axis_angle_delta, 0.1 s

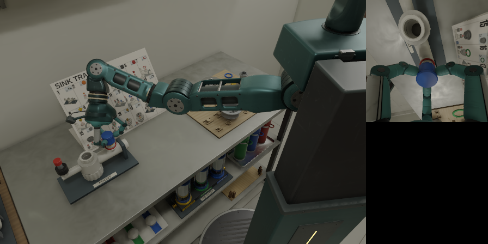R 220 564 136, -1 -2 -100, 96 -26 -1, 37, tips 0 -27 136, 23 14 136, -22 13 136. Base. Camera -426 358 783, 73 -7 -68, -11 -99 -2

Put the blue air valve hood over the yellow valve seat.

position: 0.0 0.0 -0.5; gripper: 2.2; thumb: 0.0 0.4 -0.2; index: -0.6 -0.4 -0.3; middle: 0.6 -0.4 -0.3
base: 0.0 0.0 0.0
